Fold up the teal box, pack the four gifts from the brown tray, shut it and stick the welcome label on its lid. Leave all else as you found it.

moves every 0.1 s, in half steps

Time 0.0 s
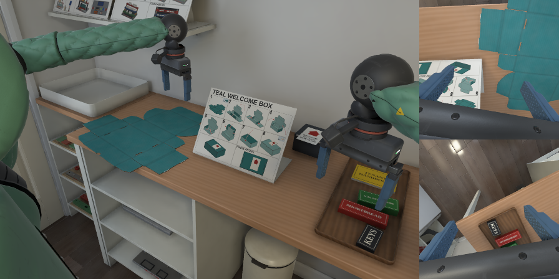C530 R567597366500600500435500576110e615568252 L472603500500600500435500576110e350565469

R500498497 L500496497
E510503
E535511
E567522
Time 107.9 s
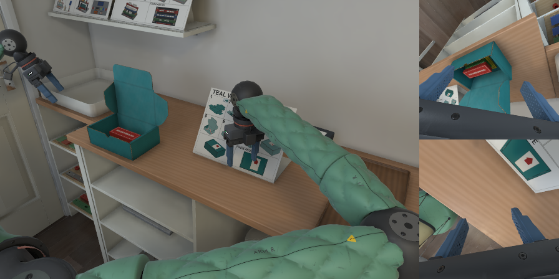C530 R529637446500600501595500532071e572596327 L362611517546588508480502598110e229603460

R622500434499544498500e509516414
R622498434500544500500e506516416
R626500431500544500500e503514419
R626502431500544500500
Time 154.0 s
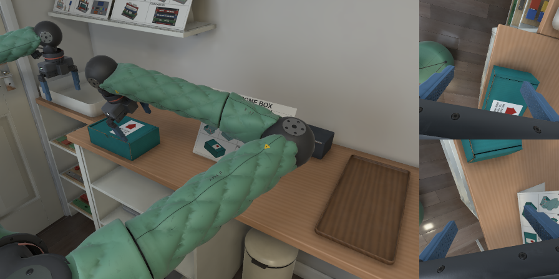C530 R443615466523591536551457575110e543588396 L364612523501600501556498583110e250590478

hold
hold
hold
hold
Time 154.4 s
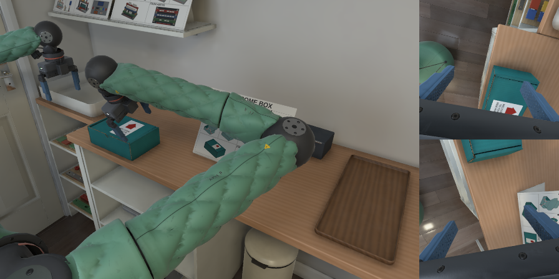C530 R443615466523591536551457575110e543588396 L364612523501600501556498583110e250590478

done
